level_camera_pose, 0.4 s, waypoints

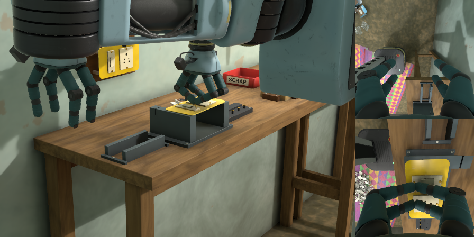R 55 356 1207, 0 100 0, -79 0 62, 0, tips 19 -5 109, 19 7 110, -19 5 108, -19 -5 108. L -193 270 875, 0 100 0, -78 0 62, 75, tips 19 46 131, 19 -45 131, -19 -45 131, -19 45 131. Base. Camera 434, 0 31 95, 100 0 0
R514589552500600500421500562000t500500500i500500500m500500500r500500500 L452567469500600500422500562075t500500500i500500500m500500500r500500500 B500500500

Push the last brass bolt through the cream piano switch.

R514591552500600500421500562000t500506496i500489491m500492494r500508494 L452568469500600500422500562075
